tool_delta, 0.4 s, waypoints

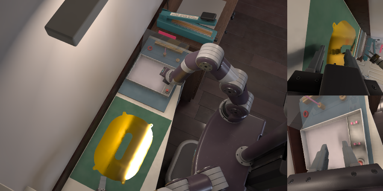R 117 1323 722, -16 83 54, 83 41 -38, 36. L -205 1372 153, 0 52 85, 24 -83 51, 50. Base. Camera 1419, 0 91 41, 100 0 0

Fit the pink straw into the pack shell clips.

R557571493536506458494 L500500500 B500500500
